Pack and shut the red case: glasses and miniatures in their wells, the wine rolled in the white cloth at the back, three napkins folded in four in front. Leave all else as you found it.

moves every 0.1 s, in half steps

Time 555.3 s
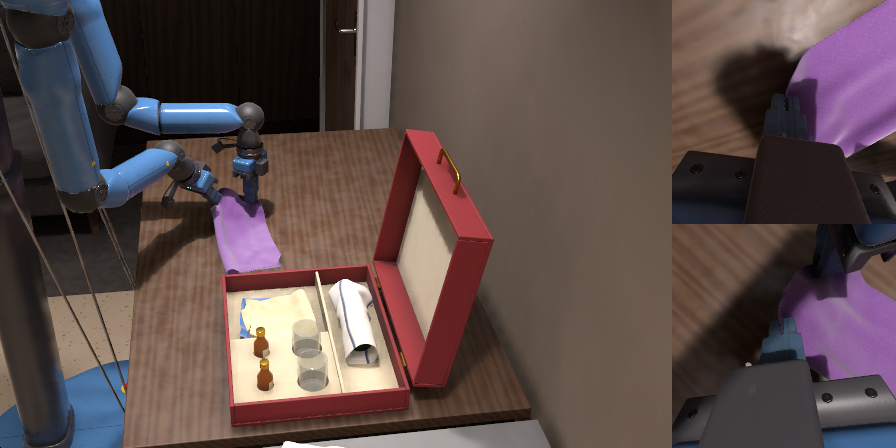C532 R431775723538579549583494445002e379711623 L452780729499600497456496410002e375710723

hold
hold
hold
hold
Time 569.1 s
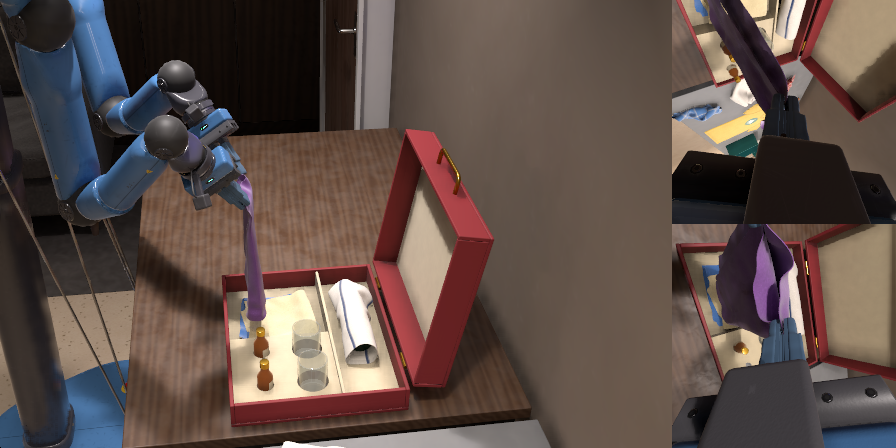C532 R463705601550577539581442512002e383711611 L459704626556570457581443512002e379706699

hold
hold
hold
hold
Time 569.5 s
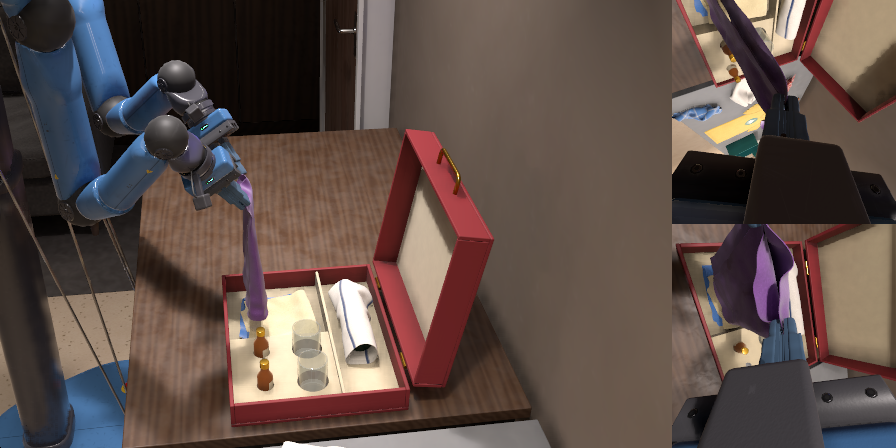C532 R463705601550577539581442512002e383711611 L459704626556570457581443512002e379706699

hold
hold
hold
hold
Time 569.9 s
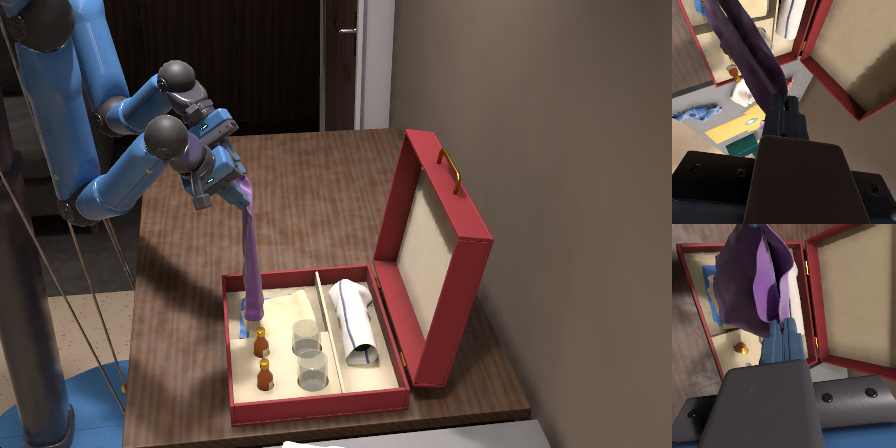C532 R463705601550577539581442512002e383711611 L459704626556570457581443512002e379706699

hold
hold
hold
hold
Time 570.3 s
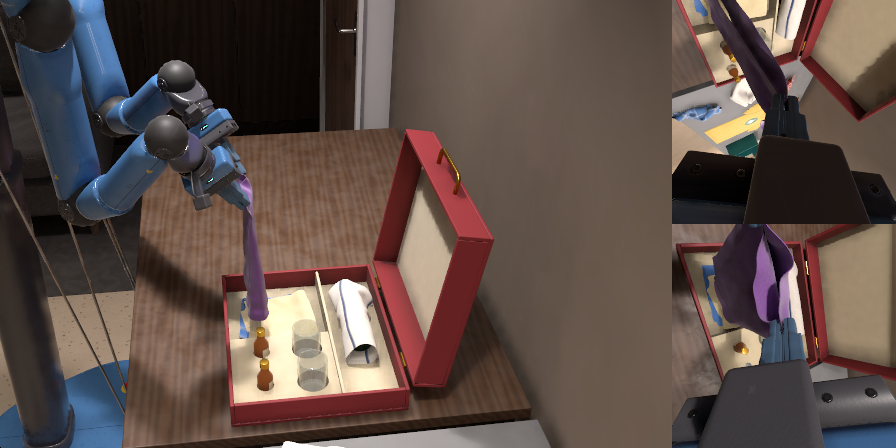C532 R463705601550577539581442512002e383711611 L459704626556570457581443512002e379706699

hold
hold
hold
hold
